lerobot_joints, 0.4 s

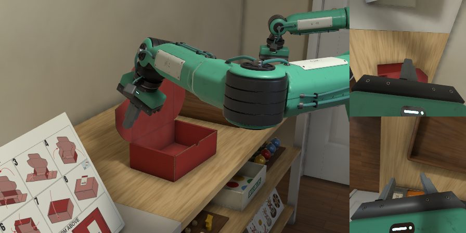R joints 88 82 -96 102 -95 80 -90, 507 -546 112, 5 -4 -100, 93 35 4, 64. L joints 100 68 -100 108 79 -67 -55, 626 378 203, 43 -6 -90, 89 -13 43, 0. Torso joints 599. Base. Camera 19 1403 664, 40 -85 -35, -90 -43 2
{"right_j1.pos": 87.5, "right_j2.pos": 82.5, "right_j3.pos": -95.8, "right_j4.pos": 102.3, "right_j5.pos": -95.4, "right_j6.pos": 79.7, "right_j7.pos": -90.2, "right_grip.pos": 58, "left_j1.pos": 99.5, "left_j2.pos": 67.7, "left_j3.pos": -99.6, "left_j4.pos": 108.1, "left_j5.pos": 78.6, "left_j6.pos": -66.7, "left_j7.pos": -54.8, "left_grip.pos": 0, "t1.pos": 599.1, "forward.pos": 0.0, "left.pos": 0.0, "turn_left.pos": 0.0}

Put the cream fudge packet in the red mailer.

{"right_j1.pos": 85.5, "right_j2.pos": 86.0, "right_j3.pos": -93.7, "right_j4.pos": 89.8, "right_j5.pos": -91.9, "right_j6.pos": 80.2, "right_j7.pos": -95.3, "right_grip.pos": 58, "left_j1.pos": 99.4, "left_j2.pos": 67.5, "left_j3.pos": -99.6, "left_j4.pos": 107.9, "left_j5.pos": 78.5, "left_j6.pos": -66.7, "left_j7.pos": -54.5, "left_grip.pos": 0, "t1.pos": 599.1, "forward.pos": -0.1, "left.pos": 0.0, "turn_left.pos": 0.0}
